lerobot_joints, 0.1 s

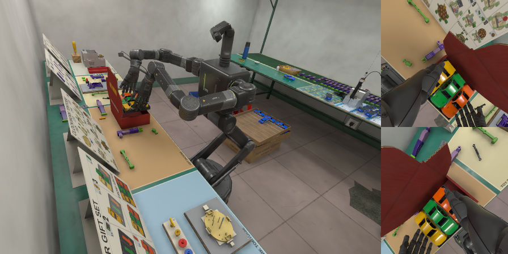R joints 91 75 -77 105 102 -70 115, 487 -284 195, 17 87 -47, 31 -50 -81, 30, tips 55 104 74, 27 144 97, 4 154 101, -18 145 97, -40 123 85. L joints 84 -4 -67 84 59 -87 166, 488 -213 202, 18 -85 -49, -31 -53 79, 30, tips 55 -104 75, 27 -144 97, 4 -153 102, -18 -145 97, -40 -123 85. Torso joints 246. Base. Camera 847 877 720, -50 -68 -54, -84 52 12
{"right_j1.pos": 90.5, "right_j2.pos": 74.7, "right_j3.pos": -76.8, "right_j4.pos": 105.4, "right_j5.pos": 101.9, "right_j6.pos": -70.4, "right_j7.pos": 115.2, "right_grip.pos": 31, "right_thumb_x.pos": 55.1, "right_thumb_y.pos": 104.0, "right_thumb_z.pos": 74.5, "right_index_x.pos": 27.1, "right_index_y.pos": 143.7, "right_index_z.pos": 96.5, "right_middle_x.pos": 4.0, "right_middle_y.pos": 153.8, "right_middle_z.pos": 101.4, "right_ring_x.pos": -18.1, "right_ring_y.pos": 145.4, "right_ring_z.pos": 97.2, "right_little_x.pos": -39.9, "right_little_y.pos": 122.9, "right_little_z.pos": 85.2, "left_j1.pos": 84.1, "left_j2.pos": -4.3, "left_j3.pos": -67.5, "left_j4.pos": 84.1, "left_j5.pos": 59.4, "left_j6.pos": -87.1, "left_j7.pos": 166.4, "left_grip.pos": 31, "left_thumb_x.pos": 55.0, "left_thumb_y.pos": -103.8, "left_thumb_z.pos": 74.6, "left_index_x.pos": 26.8, "left_index_y.pos": -143.7, "left_index_z.pos": 96.7, "left_middle_x.pos": 4.3, "left_middle_y.pos": -153.1, "left_middle_z.pos": 102.2, "left_ring_x.pos": -17.8, "left_ring_y.pos": -144.6, "left_ring_z.pos": 97.4, "left_little_x.pos": -40.1, "left_little_y.pos": -122.7, "left_little_z.pos": 85.0, "t1.pos": 245.8, "forward.pos": 0.0, "left.pos": 0.0, "turn_left.pos": 0.0}

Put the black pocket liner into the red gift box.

{"right_j1.pos": 86.4, "right_j2.pos": 74.5, "right_j3.pos": -77.5, "right_j4.pos": 103.1, "right_j5.pos": 106.5, "right_j6.pos": -63.7, "right_j7.pos": 110.8, "right_grip.pos": 15, "right_thumb_x.pos": 55.1, "right_thumb_y.pos": 104.0, "right_thumb_z.pos": 74.5, "right_index_x.pos": 27.0, "right_index_y.pos": 143.8, "right_index_z.pos": 96.5, "right_middle_x.pos": 4.6, "right_middle_y.pos": 139.4, "right_middle_z.pos": 114.9, "right_ring_x.pos": -16.7, "right_ring_y.pos": 133.0, "right_ring_z.pos": 109.6, "right_little_x.pos": -39.9, "right_little_y.pos": 122.9, "right_little_z.pos": 85.2, "left_j1.pos": 85.7, "left_j2.pos": -4.6, "left_j3.pos": -70.6, "left_j4.pos": 81.4, "left_j5.pos": 61.5, "left_j6.pos": -82.3, "left_j7.pos": 165.6, "left_grip.pos": 15, "left_thumb_x.pos": 54.9, "left_thumb_y.pos": -103.9, "left_thumb_z.pos": 75.1, "left_index_x.pos": 26.6, "left_index_y.pos": -143.1, "left_index_z.pos": 97.3, "left_middle_x.pos": 5.4, "left_middle_y.pos": -138.9, "left_middle_z.pos": 115.8, "left_ring_x.pos": -16.6, "left_ring_y.pos": -130.5, "left_ring_z.pos": 110.3, "left_little_x.pos": -39.4, "left_little_y.pos": -123.1, "left_little_z.pos": 84.8, "t1.pos": 246.7, "forward.pos": 0.0, "left.pos": -0.1, "turn_left.pos": 0.0}
